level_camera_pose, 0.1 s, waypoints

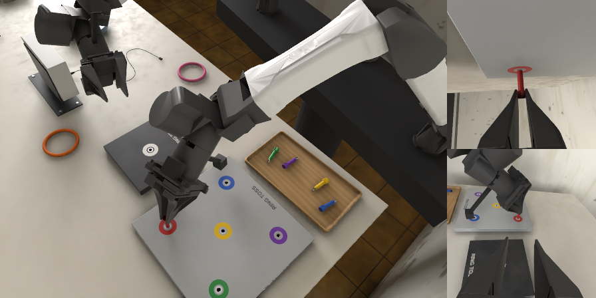R -185 439 441, 42 36 -83, -87 -9 -49, 36. L -79 553 246, -47 58 -66, 82 1 -58, 11. Camera 1406, 3 81 59, 100 -4 0
R454610360542536417413491451036 L480638312453558434582501442011

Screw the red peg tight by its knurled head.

R454610360543537418413491451036 L481638311434558452557498418006
